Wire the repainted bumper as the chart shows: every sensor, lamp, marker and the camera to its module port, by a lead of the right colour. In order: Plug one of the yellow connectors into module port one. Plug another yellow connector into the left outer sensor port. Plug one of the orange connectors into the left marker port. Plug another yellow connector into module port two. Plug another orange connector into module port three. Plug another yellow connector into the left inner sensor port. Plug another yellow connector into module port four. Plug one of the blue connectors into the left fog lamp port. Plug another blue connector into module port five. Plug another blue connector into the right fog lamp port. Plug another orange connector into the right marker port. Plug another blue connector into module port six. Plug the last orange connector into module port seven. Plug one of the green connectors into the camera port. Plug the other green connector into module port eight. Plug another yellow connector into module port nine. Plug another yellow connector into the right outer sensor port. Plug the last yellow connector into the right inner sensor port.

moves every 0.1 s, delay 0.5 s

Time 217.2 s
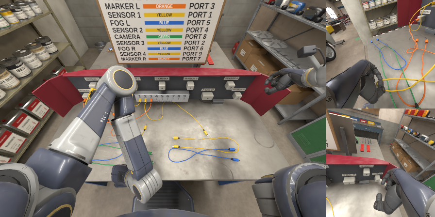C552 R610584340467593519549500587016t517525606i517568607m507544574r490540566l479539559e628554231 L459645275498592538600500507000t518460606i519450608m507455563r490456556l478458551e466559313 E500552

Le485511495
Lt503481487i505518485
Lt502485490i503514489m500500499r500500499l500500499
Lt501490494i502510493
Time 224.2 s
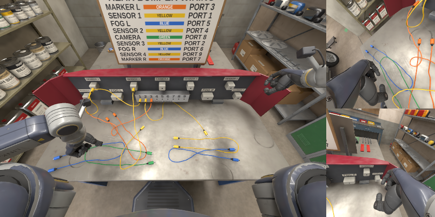C552 R611584340467593519549500587016t517525606i517568607m507544574r490540566l479539559e629555232 L429622290535594499594465500015t518474606i517431607m506456574r490459566l478460559e374558246 E500552

L498490526505511496500e500511499
L496486531507514496500e501512499
L494483534508516496500e501514499
L490480536509516496500e502515499
L486476537511517497500e501515496
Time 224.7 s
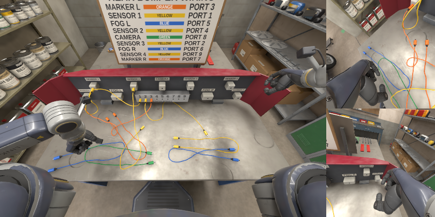C552 R611584340467593519549500587016t517525606i517568607m507544574r490540566l479539559e629555232 L429620293537593499593463495015t518474606i517431607m506456574r490459566l478460559e374558246 E500552

L482474536512518499500e502517498
L478472534513518501500e502518498
L474471530513518502500e503517498
L470471526513516503500e503517498
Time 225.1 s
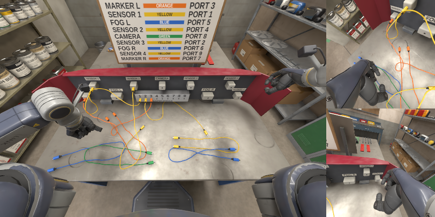C552 R611583340467593518549500587016t517525606i517568607m507544574r490540566l479539559e629554232 L428614307542591499587459473015t518474606i517431607m506456574r490459566l478460559e374563245 E500552

L468472522513515504500e503517498
L466475518513513506500e504516499
L466478513512511506500e504514498
L468481509510509506500e504513500
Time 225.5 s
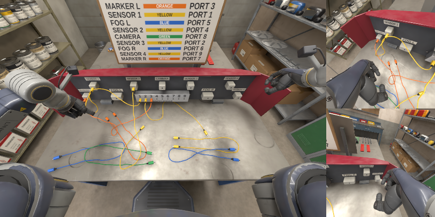C552 R611584340467593519549500587016t517525606i517568607m507544574r490540566l479539559e629555232 L420603323544590503575464444015t518474606i517431607m506456574r490459566l478460559e375570244 E500552

L471485506508507506500e503511500
L476488504507506505500e503510500
L481491501506504504500e502506498
L488495500504502503500e501503498
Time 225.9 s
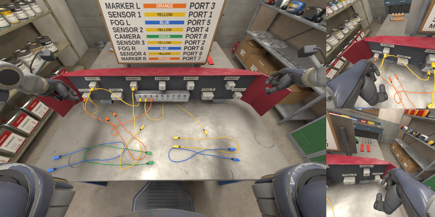C552 R611584340467593519549500587016t517525606i517568607m507544574r490540566l479539559e629555231 L406591334540591510561481423015t518474606i517431607m506456574r490459566l478460559e377577244 E500552

L494498499e501502501
hold
L500499499500501500500
hold
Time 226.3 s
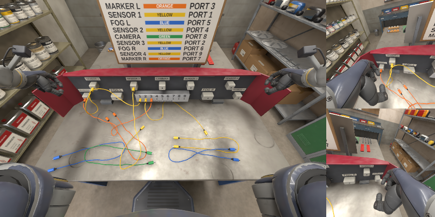C552 R611584340467593519549500587016t517525606i517568607m507544574r490540566l479539559e629555231 L394584338534592517553496415015t518474606i517431607m506456574r490459566l478460559e378582243 E500552

L500499499500500500500
B500502500
B502510500
B504523500
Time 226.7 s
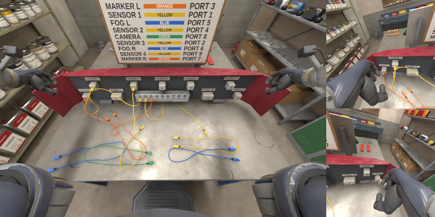C552 R611584340467593519549500587016t517525606i517568607m507544574r490540566l479539559e629555232 L390583338532593519551500414015t518474606i517431607m506456574r490459566l478460559e378583243 E500552

B506535500
B508545501
B509553501
B510559501
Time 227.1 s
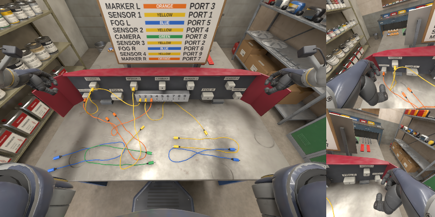C552 R611584340467593519549500587016t517525606i517568607m507544574r490540566l479539559e629555231 L390583338532593519551500414015t518474606i517431607m506456574r490459566l478460559e378583243 E500552

B510561501
B510561500
B510558500
B509552501
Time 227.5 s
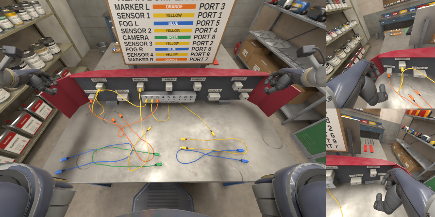C552 R610584340467592519549500587016t517525606i517568607m507544574r490540566l479539559e628554232 L389583338532593519551500414015t518474606i517431607m506456574r490459566l478460559e377583243 E500552

B508544501
B506534500
B504523500
B502511500
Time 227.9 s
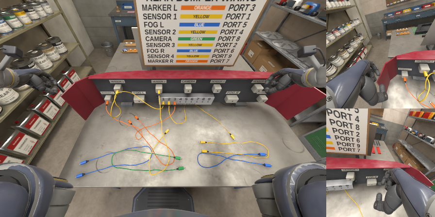C552 R611584340467593518549500587016t517525606i517568607m507544574r490540566l479539559e629555231 L390583338532593519551500414015t518474606i517431607m506456574r490459566l478460559e379583243 E500552

hold
hold
hold
hold
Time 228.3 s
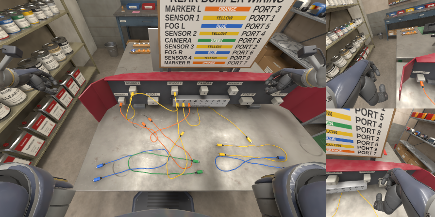C552 R611583340467593518549500587016t517525606i517568607m507544574r490540566l479539559e631555231 L391584338533593519551499414015t518474606i517431607m506456574r490459566l478460559e380583243 E500552

hold
hold
hold
hold
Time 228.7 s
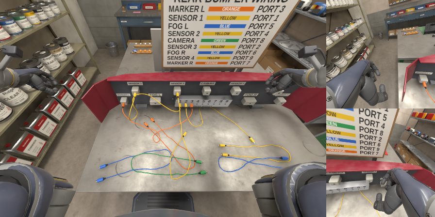C552 R611584340467592519549500587016t517525606i517568607m507544574r490540566l479539559e629555231 L390583338532593519550500414015t518474606i517431607m506456574r490459566l478460559e378583243 E500552

R496503497500503500500
R488507495500507500500
R477514491500513500500
R468520488500519500500
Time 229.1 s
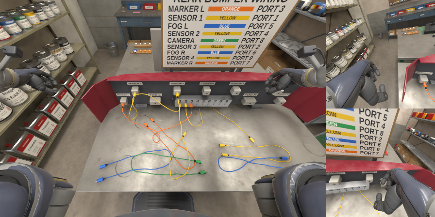C552 R611584340467593518549500587016t517525606i517568607m507544574r490540566l479539559e629555231 L390583338533593519551500414015t518474606i517431607m506456574r490459566l478460559e379583243 E500552

R461525485500523500500e500488515
R456528484500525500500e502493532
R455529484500526500500
R456528485500527500500
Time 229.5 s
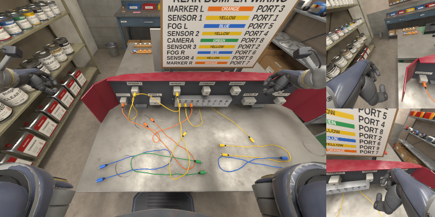C552 R608585339468593520553500585016t517525606i517568607m507544574r490540566l479539559e629554231 L390583338532593519551500414015t518474606i517431607m506456574r490459566l478460559e378583243 E500552

R456528486500527501500
R455529485499527501500e472509592
R455529484499527500500e456503593
R456528484499527499500e442500586
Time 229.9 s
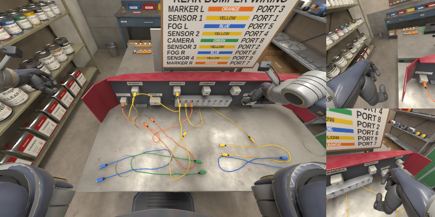C552 R592596334476593529577500563016t517525606i517568607m507544574r490540566l479539559e629549237 L390583338532593519551500414015t518474606i517431607m506456574r490459566l478460559e378583243 E500552

R456528485499527499500e433502574
R455529485499527500500e432506559
R455529484499527500500e431507546
R455529484499527500500e431506535
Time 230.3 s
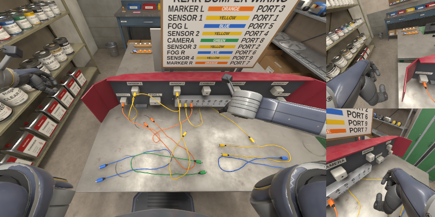C552 R573608328488592536596501528016t517525606i517568607m507544574r490540566l479539559e623551271 L390583338532593519551500414015t518474606i517431607m506456574r490459566l478460559e378583243 E500552

R456529484499526501500e436504524
R458529485499525501500e441504515
R465528488499522501500e452507509
R473527492500516501500
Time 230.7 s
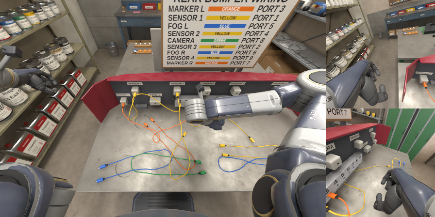C552 R555621321504592538599500489016t517525606i517568607m507544574r490540566l479539559e596552302 L390583338532593519551500414015t518474606i517431607m506456574r490459566l478460559e379583243 E500552

R485526495500509501500
R495523496500504501500
R499515499500502501500
R500509499
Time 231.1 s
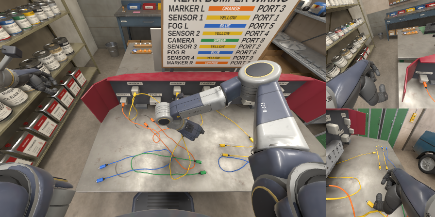C552 R536633315519592533588499452016t517525606i517568607m507544574r490540566l479539559e568553314 L390582338533593519551500414015t518474606i517431607m506456574r490459566l478460559e379582243 E500552

hold
hold
hold
hold
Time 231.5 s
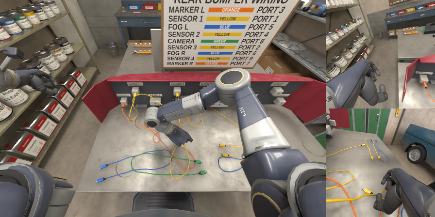C552 R529646312524592530578499438016t517525606i517568607m507544574r490540566l479539559e557562315 L390584338533593519551500414015t518474606i517431607m506456574r490459566l478460559e379584242 E500552

hold
R503500500
hold
R502500499
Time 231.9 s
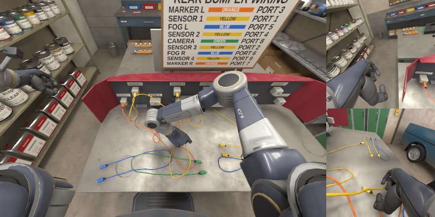C552 R528648312524593529578500438016t517525606i517568607m507544574r490540566l479539559e557564315 L390584338533593519551500414015t518474606i517431607m506456574r490459566l478460559e379583242 E500552

hold
hold
R503503503
R506508507500501501500
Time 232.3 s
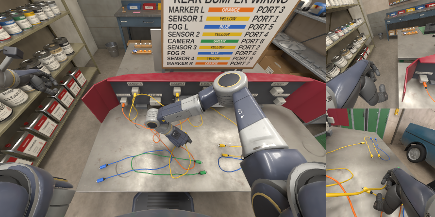C552 R529648313524593529578500438016t517525606i517568607m507544574r490540566l479539559e557563315 L390584338533593519551500414015t518474606i517431607m506456574r490459566l478460559e379583242 E500552

R509514512500502501500
R511517516500502500500
R509518513500502500500
R506516507
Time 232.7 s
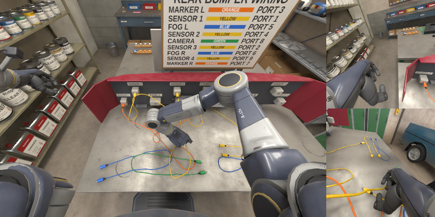C552 R529648313524593529578500438016t517525606i517568607m507544574r490540566l479539559e557563315 L390584338533593519551500414015t518474606i517431607m506456574r490459566l478460559e379583242 E500552

R503512503
R502508500
R501504499
hold
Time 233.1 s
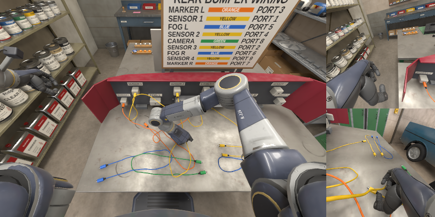C552 R532654318524593529577500436016t517525606i517568607m507544574r490540566l479539559e559566315 L390584338533593519551500414015t518474606i517431607m506456574r490459566l478460559e379583243 E500552

hold
hold
Rt501505500i501495500
hold
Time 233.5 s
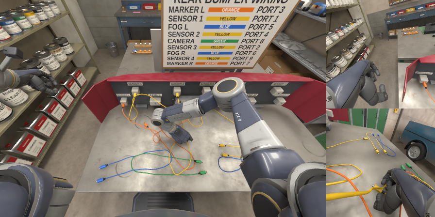C552 R533660320524593528576500435016t517525606i517568607m507544574r490540566l479539559e559569314 L390584338533593519551500414015t518474606i517431607m506456574r490459566l478460559e379583242 E500552

Ri500495500
Rt500502500i500495500
hold
Rt500502500i501495500
Rt500503500i501495500
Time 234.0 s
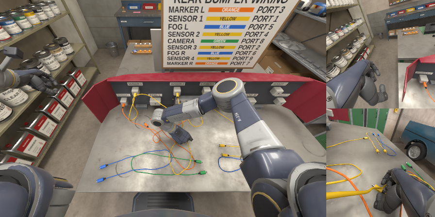C552 R533660320524593528576500435012t517528606i518566607m507544574r490540566l479539559e558570314 L390584338533593519551500414015t518474606i517431607m506456574r490459566l478460559e379583242 E500552

Rt500502500i500500501
Rt501507496i501493496m500500499r500500499l500500499
Rt502515492i503485491m500500497r500500497l500500497
Rt502520488i504480487
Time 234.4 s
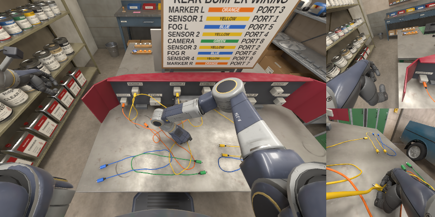C552 R533660320524593528576500435006t517531606i518560608m507544574r490540566l479539559e558569314 L390584338533593519551500414015t518474606i517431607m506456574r490459566l478460559e379583242 E500552

Rm500500497r500500497l501500497
R501498499t502520488m500500497r500500497
R501496499t502517491i503483489m500500497l501501498
R501488499t501512494i502487493m500500497r500500497l500500498
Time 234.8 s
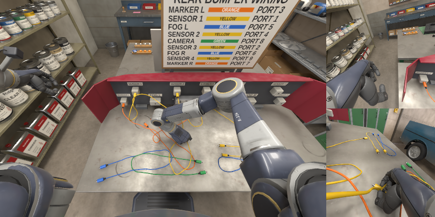C552 R533660320524593528576500435003t518533606i518558608m507544573r490540565l479539559e558569314 L390584338533593519551500414015t518474606i517431607m506456574r490459566l478460559e379583242 E500552

R501478499t501510495i502489494m500500497l500500498
R501469499m500500497r500501497l500500498
R501463499m500500497l500501498
R501465499
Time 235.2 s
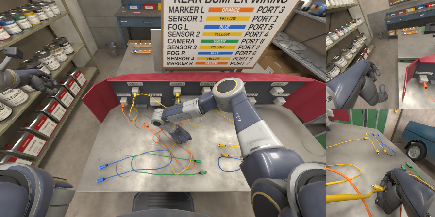C552 R533659320524593528576500435002t517534606i519558609m507544569r490540561l479539555e558569314 L390584338533593519551500414015t518474606i517431607m506456574r490459566l478460559e379583242 E500552

R501474499t502511494i500488493m500501498r500501499l500501499
R501485500t502513493i500486491l500501499
R501494500r499501499
R501499499r499501499
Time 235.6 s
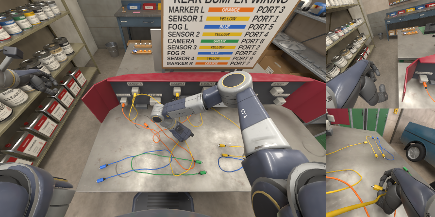C552 R533649320524593528576500435002t517534607i521558609m507544565r490540558l479540553e561564315 L390584338533593519551500414015t518474606i517431607m506456574r490459566l478460559e379583242 E500552

Rr500501499
hold
R503499500501499501500
R505499501501497503500
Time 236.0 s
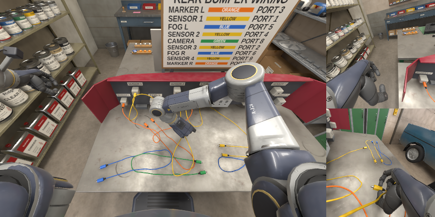C552 R533639320524593528576500435003t517534607i522557609m507545563r490541557l478541551e563556315 L390584338533593519551500414015t518474606i517431607m506456574r490459566l478460559e379584242 E500552

R511498504502494507500
R517497507503490512500
R523497510504486516500
R527497513505484518500
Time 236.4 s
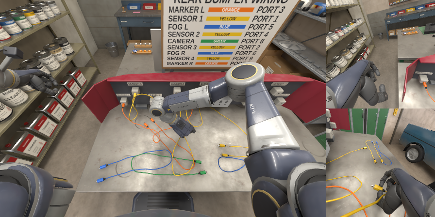C552 R534639320524593528576500435003t517534607i520557609m507545563r490542556l478541551e563556315 L390584338533593519551500414015t518474606i517431607m506456574r490459566l478460559e379583242 E500552

R528496514506483519500
R528496514506482520500t502515492i501485491r499501500
R526498514506483518500i501484490
R524500515505485516500t503517491i502483489
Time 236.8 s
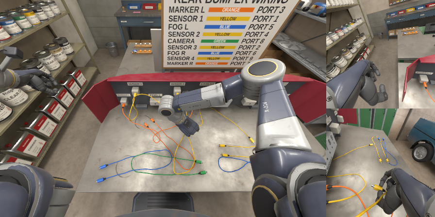C552 R538639323508594534582513445003t517534607i520557609m507545563r490542556l478541551e573552313 L390584338533593519551500414015t518474606i517431607m506456574r490459566l478460559e379583242 E500552

R519503517504489513500t503519489i503481487
R513505519503493508500t504521487i504480485
R507508519501496504500i504479485
R502509517t503520488i504480486
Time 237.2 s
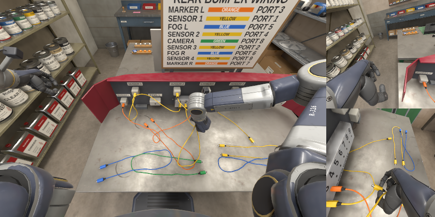C552 R548637330472588539586541469002t517534607i519557609m507545563r490543556l478541551e598545300 L390584338533593519550500414015t518474606i517431607m506456574r490459566l478460559e379584242 E500552

R500507513t502516492i503484490m500500499r500501499l500501499
R500504508501500500500t502511494i502488493
R501502504
R501501501
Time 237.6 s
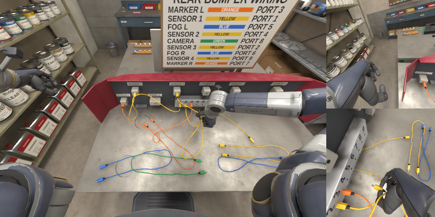C552 R554639338452580537581556485002t517534607i518557609m507545563r489543556l478541551e612546287 L390584338533593519551500414015t518474606i517431607m506456574r490459566l478460559e379584243 E500552

Rm500500501l500500501
hold
hold
R501499504501497500500
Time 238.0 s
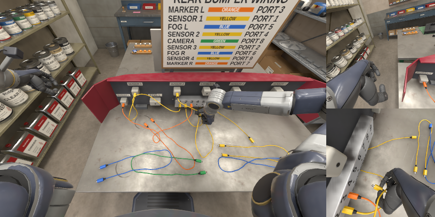C552 R554642343451579537581557485003t517534607i518557609m507545562r490544555l478542550e611549288 L390584338533593519551500414015t518474606i517431607m506456574r490459566l478460559e379584242 E500552

R501499510503495500500
R501500514504493500500
R500500516504491501500
R500500516503493500500
R501500515502496500500
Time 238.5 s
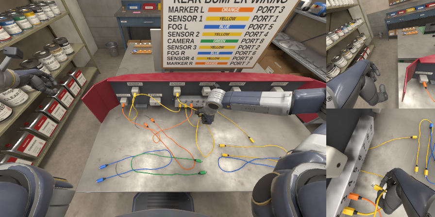C552 R554642344451579537581557486002t517534606i518557609m507545563r490544555l477542551e611549289 L390584338533593519551500414015t518474606i517431607m506456574r490459566l478460559e379584242 E500552

R500499512
R500499509
R501499507501500500500
R501499506
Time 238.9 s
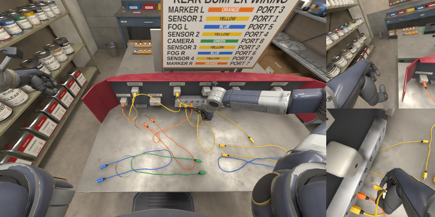C552 R554642350447577535582558498003t517534607i518557609m507545563r490544555l477542551e611550289 L390584338533593519551500414015t518474606i517431607m506456574r490459566l478460559e379584242 E500552

R500499506
R500499506
R499498508t502513494i503487492r500499500
R499498510t503515492i503485490
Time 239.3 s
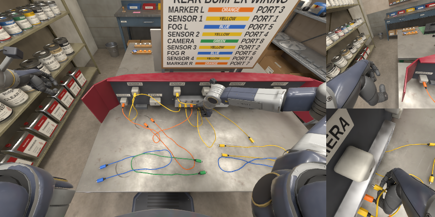C552 R554642356446577535582557501003t517534607i518557609m507545563r490544555l477542551e610551291 L390584338533593519551500414015t518474606i517431607m506456574r490459566l478460559e379584242 E500552

R499498511t504517491i504483489
R499498511t504519489i504481487
R499498511t505520488i505479485
Rt506521488
